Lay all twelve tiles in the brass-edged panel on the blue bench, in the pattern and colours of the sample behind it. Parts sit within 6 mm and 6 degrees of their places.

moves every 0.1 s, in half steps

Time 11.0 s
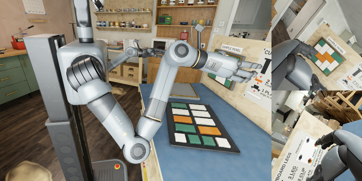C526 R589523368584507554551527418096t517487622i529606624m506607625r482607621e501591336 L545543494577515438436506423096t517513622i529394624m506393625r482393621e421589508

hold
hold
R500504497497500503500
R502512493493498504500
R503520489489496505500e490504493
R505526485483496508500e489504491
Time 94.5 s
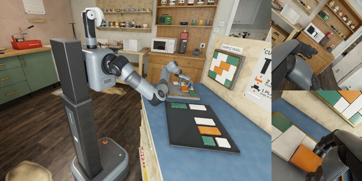C526 R605613503511599497598489486046t516513624i526575625m506575625r487542557e534595432 L453559601599515502501506400096t517513622i529394623m506393625r482393621e349605532

R500500503t501510499i500496500m500495499r500501500
Rt501503500i500499500m500498500
Rt501499500i500501500m500501500r500499500
Rt501499500i500501500r500499500
Rt501498500i500502500m500502500
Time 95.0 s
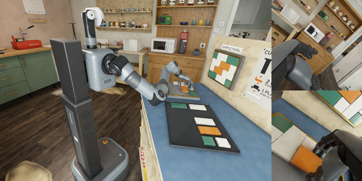C526 R605613503511599497598488487048t516511624i526576625m506576625r487542557e534595432 L453559601599515502501506400096t517513622i529394623m506393625r482393621e349605532

Rt500496500i501506500m500506500r500500502
Rt500497500i501507500m500508500r500499505
Rt500499500r500499505
R501500499t500501500r500499506
Rr500500505
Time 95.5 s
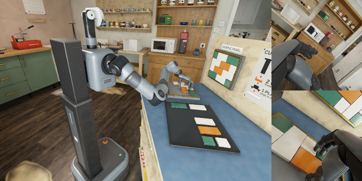C526 R605613504511599497598489487058t516509624i527583625m506584625r487540563e534595432 L453559601599515502501506400096t517513622i529394623m506393625r482393621e349605532

Rr500500504
R501500499
R504500499
R510500499
R511500498
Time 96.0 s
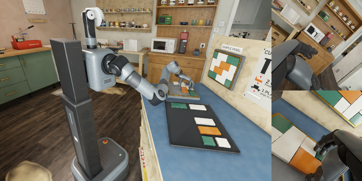C526 R606613503511599497598489487058t516509624i527583625m506584625r487540566e535595432 L453559601599515502501506400096t517513622i529394623m506393625r482393621e349605532

R509500497
R504500499t501501500
Rt501502500
hold
Rt501503500
Rt501504500
hold
R500496500
R496486498499500499500t500504500
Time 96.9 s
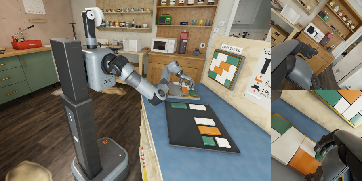C526 R607612503511599497598489487058t517509624i527583625m506584625r487540566e535595432 L453559601599515502501506400096t517513622i529394623m506393625r482393621e349605532

R493464487499492493500
R494442470499482487500t499500500
R492438439496466481500t500499500
R490448411492452477500t500498500
R489466392485442478500
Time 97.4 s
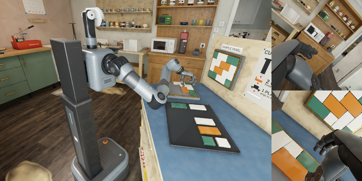C526 R605600491525597498596475511056t517511624i527583625m506584625r487540566e531592414 L453559602599515502501506400096t517513622i529394623m506393625r482393621e349605532

R488480382479440484500
R491492379478442494500
R493498375476442501500
R495500375476446506500
R495500375476448509500
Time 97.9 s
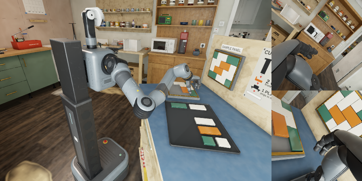C526 R603597457531595495574479564057t517510624i527583625m506584625r487540566e510581383 L453559601599515502501506400096t517513622i529394623m506393625r482393621e349605532

R495500375476450512500
R497498377477452511500
R495498378478456512500
R494502377480460514500
R497510374484462518500
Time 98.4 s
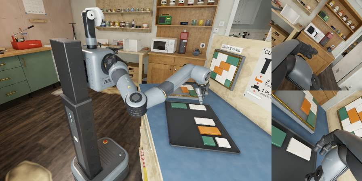C526 R601596423525596488540501592057t517510624i527583625m506584625r487540566e503572375 L453559601599515502501506400096t517513622i529394623m506393625r482393621e349605532

R498520375489466521500
R498532378496472523500
R498540387503478524500
R500544407508482523500
R501544428511488520500
